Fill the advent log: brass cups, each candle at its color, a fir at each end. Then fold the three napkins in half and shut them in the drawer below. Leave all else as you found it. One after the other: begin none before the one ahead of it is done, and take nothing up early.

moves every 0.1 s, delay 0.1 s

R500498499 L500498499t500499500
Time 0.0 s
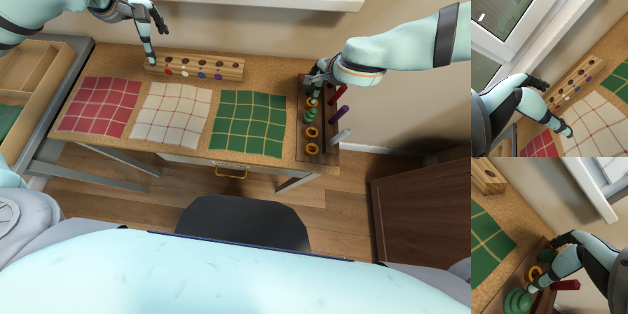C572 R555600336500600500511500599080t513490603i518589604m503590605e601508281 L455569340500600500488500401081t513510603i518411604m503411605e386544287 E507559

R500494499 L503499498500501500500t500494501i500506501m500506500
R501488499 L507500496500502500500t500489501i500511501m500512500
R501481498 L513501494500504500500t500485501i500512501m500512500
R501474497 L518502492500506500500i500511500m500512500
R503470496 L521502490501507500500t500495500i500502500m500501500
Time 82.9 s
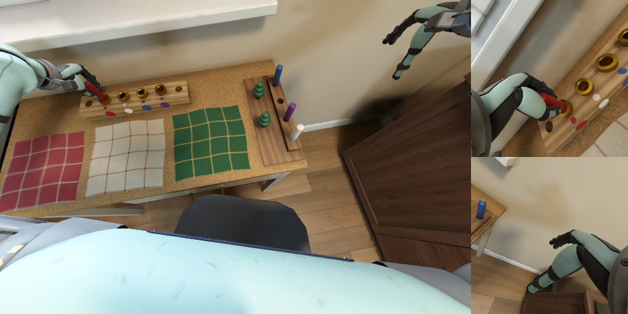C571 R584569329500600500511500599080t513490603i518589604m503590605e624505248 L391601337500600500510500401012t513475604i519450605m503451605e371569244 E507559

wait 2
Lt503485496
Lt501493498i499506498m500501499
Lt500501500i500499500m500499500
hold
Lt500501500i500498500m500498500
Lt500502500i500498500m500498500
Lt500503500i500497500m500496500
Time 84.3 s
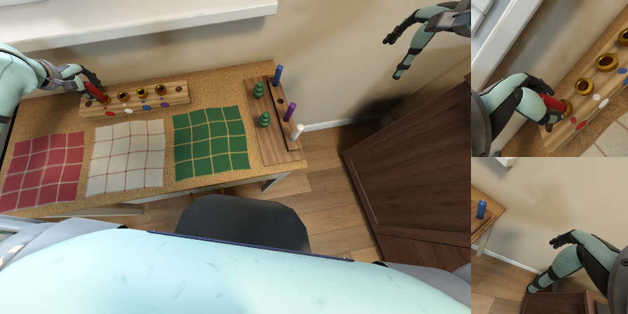C571 R584568329500600500511500599080t513490603i518589604m503590605e624505247 L391602337500600500510500401037t512486604i518437605m503436605e371569244 E507559

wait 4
L500497498
hold
hold
L501498499
L502492500
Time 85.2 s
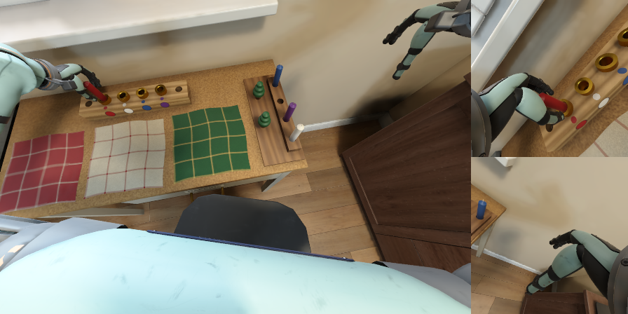C571 R584568329500600500511500599080t513490603i518589604m503590605e624505247 L391601337500600500510500401039t512486604i518435605m503435605e371569244 E507559

L503485500
L507479500
L512474500
L521472501500501500500
L531473501500502500500
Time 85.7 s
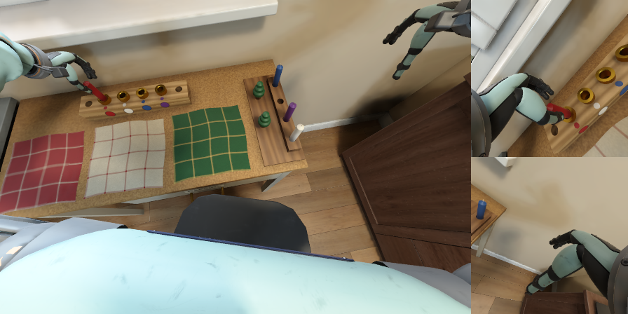C571 R584568329500600500511500599080t513490603i518589604m503590605e624505247 L395592338500600500510500400039t512486604i518435605m503435605e370563246 E507559

L538482498500504499500
L542491496500507499500e503492517
L544496495500508499500e505497520
L544498494500508499500e506499521
L545498494500509499500e508502524
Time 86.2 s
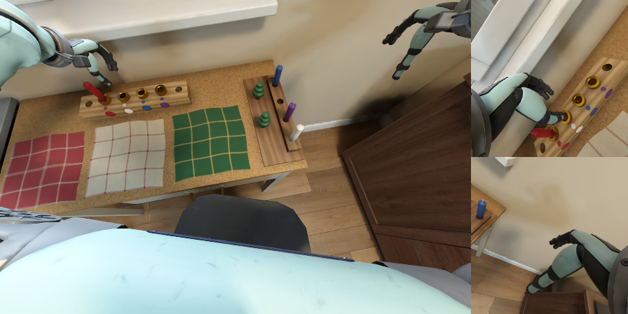C571 R584569329500600500512500599080t513490603i518589604m503590605e624505247 L417586337500600500499500400039t512486604i518435605m503435605e370555255 E507559

L546498495500509500500e510506527
L545498495500509499500e514510529
L545498495500509499500e515512529
L545499494500510499500e519514531
L546498495500511499500e522515531
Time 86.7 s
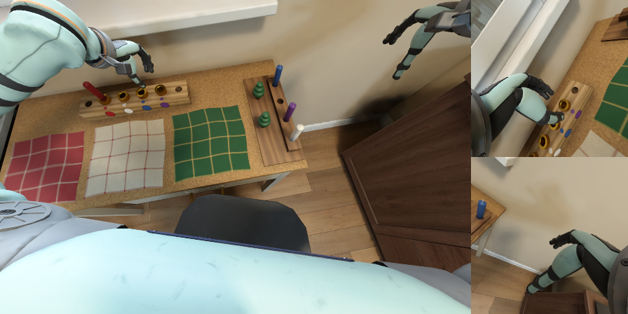C571 R584568329500600500512500599080t513490603i518589604m503590605e624505247 L442585334500600500483500402039t512486604i518435605m503435605e376557270 E507559

L545498496500510499500e525514531
L545498495500510499500e527513530
L545499495500511499500e529513530
L544498496500511500500e531511528
L544498496500511500500e533510526
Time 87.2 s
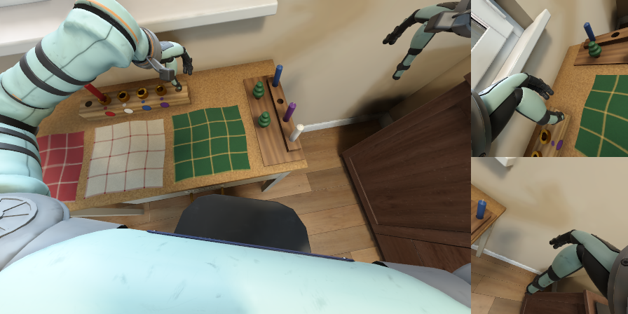C571 R584569329500600500511500599080t513490603i518589604m503590605e624505247 L467585332500600499463499407039t512486604i518435605m503435605e390564287 E507559

L544498495500511499500e534509523
L544499493500510499500e534509521
L543498491501510499500e534507519
L541498485500509499500e533505517
L539498480500508499500e533503515
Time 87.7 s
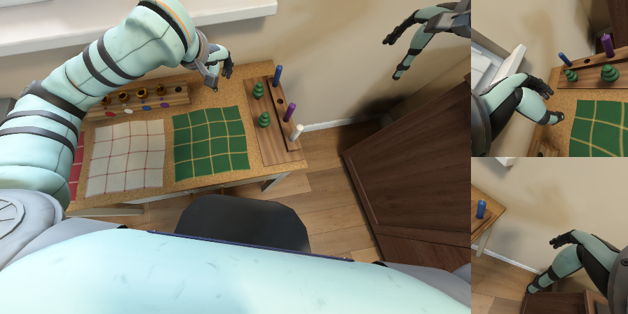C571 R584569329500600500511500599080t513490603i518589604m503590605e624505247 L492585329500600500445500416039t512486604i518435605m503435605e408568300 E507559

L538497478500508499500e534502512
L538497477500508499500e535502510
L538498477500507500500e536501509
L538498477500507500500
L538498477500508499500
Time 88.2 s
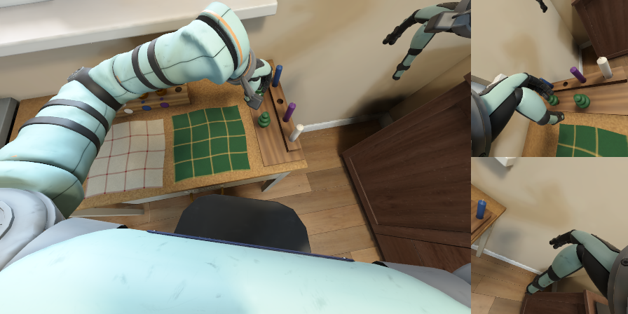C571 R584569329500600500512500599080t513490603i518589604m503590605e624505247 L514585318499600500434499425039t512486604i518435605m503435605e428569308 E507559

L538498477500508499500
L538498478500507499500
L537500479500507499500e537504498
L531507482500505500500e531510494
L525514488500503500500
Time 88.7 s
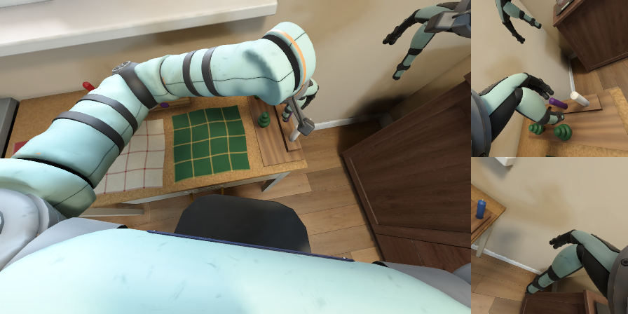C571 R584569329500600500512500599080t513490603i518589604m503590605e624505247 L536586306500600500424499435039t512486604i518435605m503435605e449567310 E507559

L516517493500501499500
L507518496
L501513498
L499507499
L499503499
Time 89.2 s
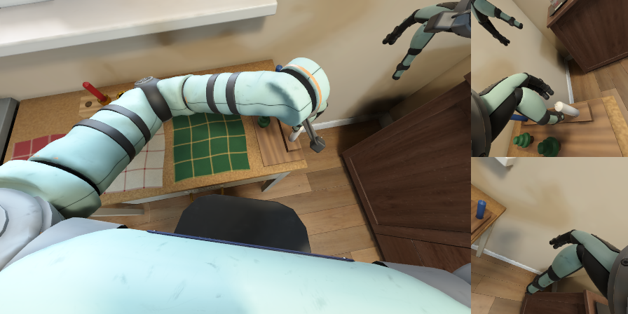C571 R584569329500600500511500599080t513490603i518589604m503590605e624505247 L542595303500600499423500436039t512486604i518435605m503435605e455574306 E507559

hold
hold
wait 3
L498498500
L497498500
hold
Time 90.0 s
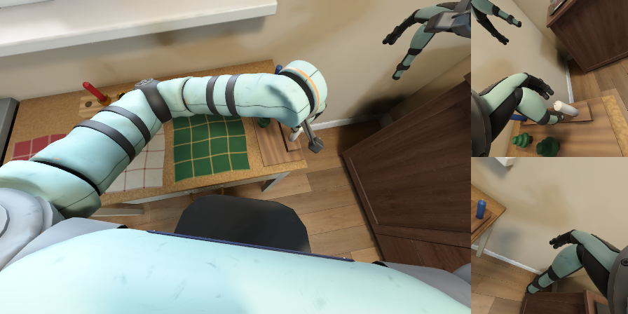C571 R584569329500600500511500599080t513490603i518589604m503590605e624505247 L542595304500600500423500436039t512486604i518435605m503435605e455575306 E507559

hold
hold
L499503499
L499509499
L499512499
L499514499
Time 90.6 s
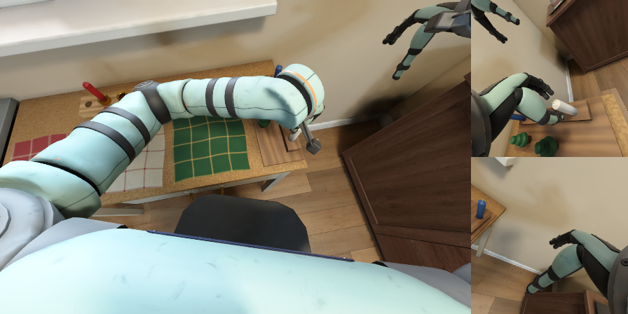C571 R584569329500600500511500599080t513490603i518589604m503590605e624505247 L542598304500600499423500436039t512486604i518435605m503435605e454576305 E507559

L500515499
L500515499
L499510499
L499505499
L499502499
